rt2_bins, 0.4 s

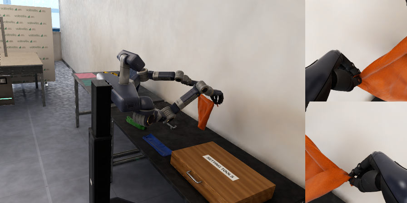R 711 -103 1207, 43 3 -90, 89 19 42, 0, tips 16 41 125, 25 52 126, 3 49 126, -12 47 122, -27 49 109. L 712 103 1200, 42 -4 -91, -89 16 -42, 0, tips 14 -40 125, 21 -50 125, 3 -48 126, -13 -47 122, -28 -49 110. Base. Camera -475 -1376 1799, 43 83 -35, 90 -43 8

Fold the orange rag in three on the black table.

0 130 128 125 124 128 123 255 128 128 128 128 128 128 128 128 128 128 128 128 128 128 128 131 128 130 136 127 128 255 128 128 128 128 128 128 128 128 128 128 128 128 128 128 128 128 128 128
